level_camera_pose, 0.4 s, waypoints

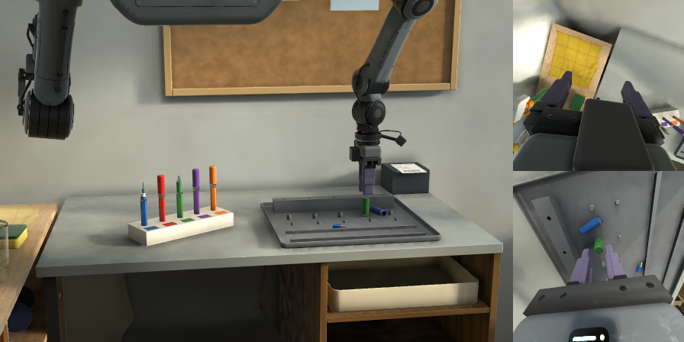R 293 498 1912, 0 100 0, 13 0 -99, 27. L -547 253 1868, -24 90 37, 94 13 30, 94. Base. Camera 579, 0 23 97, 100 0 0
R573624728500600500513500401027 L363563717476590537594513530094 B500500500

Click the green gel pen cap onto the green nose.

R573635728500600500513500401027
